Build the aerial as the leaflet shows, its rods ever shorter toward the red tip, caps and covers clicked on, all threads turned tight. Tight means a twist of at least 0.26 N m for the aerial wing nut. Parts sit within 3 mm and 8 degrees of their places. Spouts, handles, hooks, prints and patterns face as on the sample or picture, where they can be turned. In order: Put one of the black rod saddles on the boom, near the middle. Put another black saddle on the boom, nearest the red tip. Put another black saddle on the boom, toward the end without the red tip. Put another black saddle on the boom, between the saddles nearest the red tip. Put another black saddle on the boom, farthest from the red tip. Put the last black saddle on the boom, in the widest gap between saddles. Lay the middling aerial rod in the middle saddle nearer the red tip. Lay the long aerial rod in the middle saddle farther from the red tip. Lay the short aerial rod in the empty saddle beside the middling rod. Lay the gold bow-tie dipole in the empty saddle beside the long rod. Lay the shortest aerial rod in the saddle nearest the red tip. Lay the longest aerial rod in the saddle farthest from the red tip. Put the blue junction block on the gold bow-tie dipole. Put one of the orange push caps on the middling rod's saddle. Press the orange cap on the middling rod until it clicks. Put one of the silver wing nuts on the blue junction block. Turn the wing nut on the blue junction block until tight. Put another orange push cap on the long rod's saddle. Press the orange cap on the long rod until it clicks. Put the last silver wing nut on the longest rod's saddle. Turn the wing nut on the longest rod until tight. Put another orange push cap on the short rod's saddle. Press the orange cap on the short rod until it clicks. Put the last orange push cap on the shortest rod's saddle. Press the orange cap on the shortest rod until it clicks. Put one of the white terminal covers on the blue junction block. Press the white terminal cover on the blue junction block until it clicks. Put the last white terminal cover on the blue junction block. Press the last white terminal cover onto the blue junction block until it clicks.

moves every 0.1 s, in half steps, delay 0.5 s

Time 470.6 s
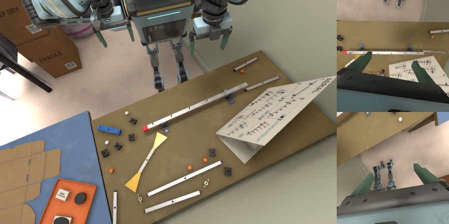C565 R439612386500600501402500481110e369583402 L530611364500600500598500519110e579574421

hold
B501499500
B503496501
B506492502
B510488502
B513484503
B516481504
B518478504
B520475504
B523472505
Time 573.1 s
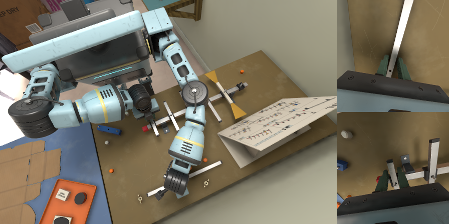C565 R464673321500600500592500539025e399590292 L497693249501600501463500593015e517624322

hold
R494478500500494500500 L500472500499498502500
R486458498500486500520 L501444503499496502500e510460502
R467462495500476500500 L506418511500486500500e523446514
R449478492502468501500 L511408526501476498500
R439492490502464501500 L520414545500470500500
R439500490500464500500 L529424561502468501500
R438504492499464502500 L538436576502468501500
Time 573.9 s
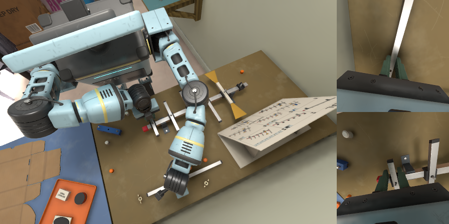C565 R463670321500600500591500542025e396588291 L497689249500600500462500592014e519620322

R438504492499464502500 L543448585502470501500
R439506490500464500500 L548462589502470501500
R439508490500464500500 L550470589502468501500
R439510490501464503500e440504493 L554476589500468500500e567482584
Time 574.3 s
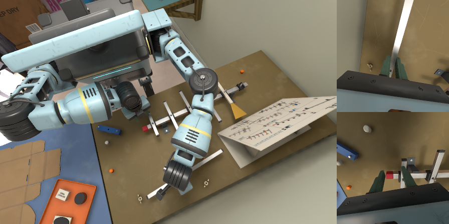C565 R452666319501600501578499563045e384587287 L500671256500600500445500584014e530609330

R439510490501466503500 L558480591500468500500e559484589
R439512490500466500500 L560486591502468501500
R439514490500464500500 L561490588502468501500
R439516490499464502500 L564492587502468501500
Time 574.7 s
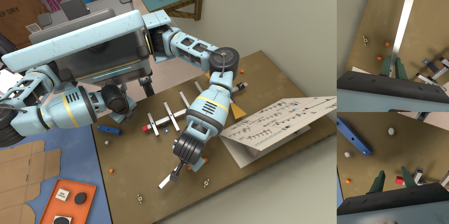C565 R438667318501600501558499582045e371589284 L510660274500600500427500569014e546603346

R441518491499464502500 L564494587502470501500
R443520492500464500500 L567498585502470501500
R445524491500466500500 L569500584501468498500
R455530493499468502500e457518504 L569500580501468498500
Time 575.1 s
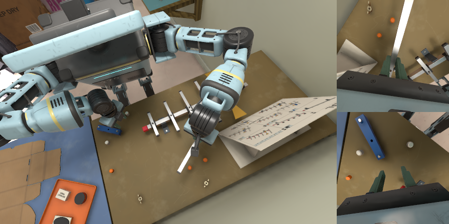C565 R425669316501600501534499594045e357592283 L523656294500600500413500549014e559602366

R469530496499466502500e473514502 L572502579502470501500
R486520498500440500500e487512501 L574506578502470501500
R496506498500412500500e497506501 L575508576500468500500
R500500500499398502500 L576508572500468500500
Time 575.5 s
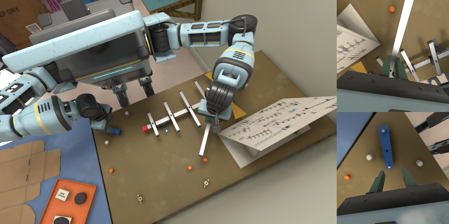C565 R412674314501600501507499600045e343597284 L537655313499600500404500527014e566607387

R500500500499394502500 L579510571501468498500
R500500500500394500500e502502501 L582514570503470499500
R500500500500394500500 L581516566502470501500
R500500500500392500500e502500501 L580518558500470500500
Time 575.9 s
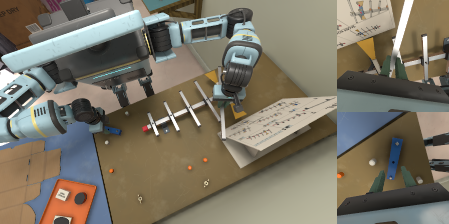C565 R407679313500600501468499595045e339599284 L553656330499600500400499504014e567614407

R500500500500394500500 L573522549501474498500e486522533
R500500500500394500500 L555526535501480498500
R500500500500394500500e502504501 L535524521500484500500
R498500499499394502500 L518514509
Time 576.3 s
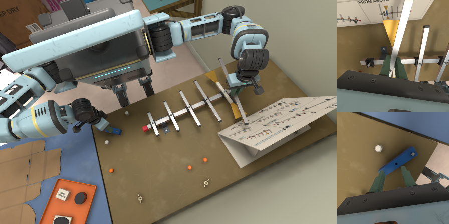C565 R407679313500600501410500544045e339600284 L570658345499600500402500480014e564621422

R500500500499394502500e501498498 L506504502
R500500500500394500500
R500500500500400500500e502502501
R500500500500438500500
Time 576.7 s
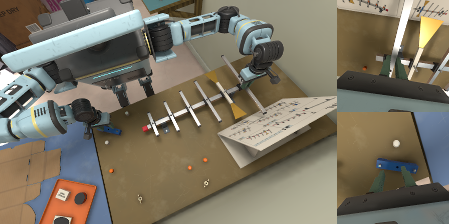C565 R407679313500600501410501456045e339601284 L585664355500600500408500461014e562625428

R500500500500478500500
hold
hold
L501506498
